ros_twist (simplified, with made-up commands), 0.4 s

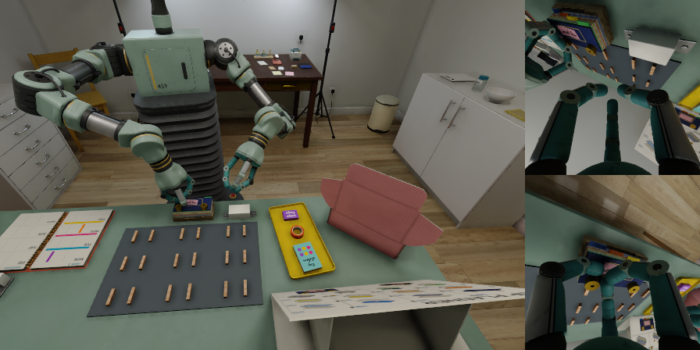R 518 7 49, 7 26 -96, 24 93 27, 9, tips 0 -22 133, 7 -4 121, -7 -4 121. L 560 158 120, 52 -60 -60, -7 67 -74, 18, tips 0 17 146, 15 -9 146, -15 -9 147. Base. Camera 1114 117 627, -75 18 -64, 23 97 1

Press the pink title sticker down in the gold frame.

right_twist: {linear: {x: 0.000, y: 0.001, z: 0.002}, angular: {x: 0.09, y: -0.02, z: -0.01}}
right_gripper: {position: 0.007}
right_thumb: {thumb_x: 0.000, thumb_y: 0.000, thumb_z: 0.000}
right_index: {index_x: 0.000, index_y: 0.000, index_z: 0.000}
right_middle: {middle_x: 0.000, middle_y: 0.000, middle_z: 0.000}
left_twist: {linear: {x: 0.000, y: 0.000, z: 0.000}, angular: {x: 0.00, y: 0.00, z: 0.00}}
left_gripper: {position: 0.018}
left_thumb: {thumb_x: 0.000, thumb_y: 0.000, thumb_z: 0.000}
left_index: {index_x: 0.000, index_y: 0.000, index_z: 0.000}
left_middle: {middle_x: 0.000, middle_y: 0.000, middle_z: 0.000}
cmd_vel: {linear: {x: 0.000, y: 0.000}, angular: {z: 0.000}}
